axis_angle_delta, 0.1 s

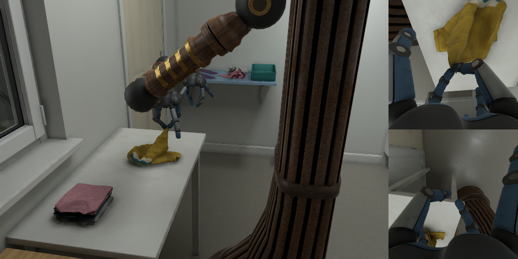R 412 -610 929, -1 0 -100, -81 58 1, 20, tips 0 -20 179, 146 0 158, 0 20 179, -146 0 158. L 470 -229 938, 0 -1 -100, 79 62 -1, 0, tips 0 11 174, 116 0 177, 1 -8 172, -116 0 177. Base. Camera 85 1178 1521, 17 -91 -38, -98 -18 -1

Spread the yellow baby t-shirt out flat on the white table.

right position: 0.0 0.0 0.0; gripper: 2.0; thumb: 0.0 -0.1 0.0; middle: 0.0 0.0 0.0; ring: 0.0 0.0 0.0
left position: -0.6 0.7 0.2; rotation: 0.01 0.07 1.00 8.0; thumb: 0.0 -1.6 -1.1; index: 0.0 0.0 0.0; middle: -0.1 2.2 -1.6; ring: 0.0 0.0 0.0
base: 0.0 0.0 0.0
